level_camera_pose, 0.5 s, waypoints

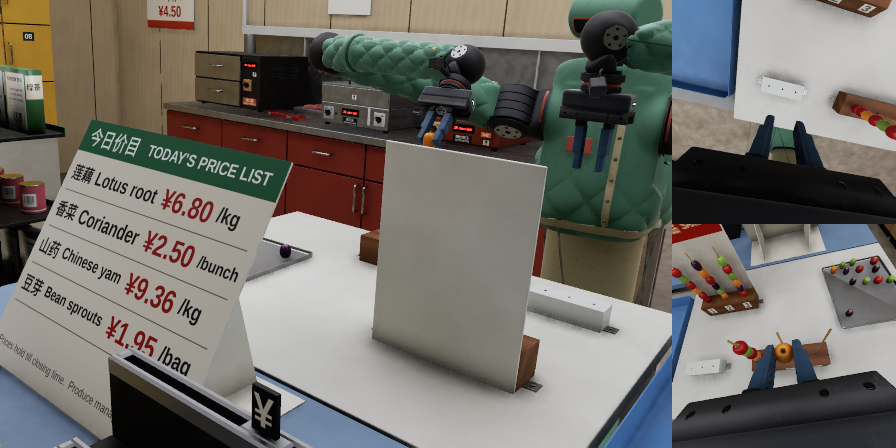R 207 193 1347, -40 71 -58, -83 0 56, 24. L 447 187 1100, 0 100 0, -78 0 63, 28. Base. Camera 476, 1 28 96, 100 -5 0
R552548587460571442417500556024 L612547525500600500422500563028 B500500500

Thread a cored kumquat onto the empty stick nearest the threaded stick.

R554548585460571442417500556021
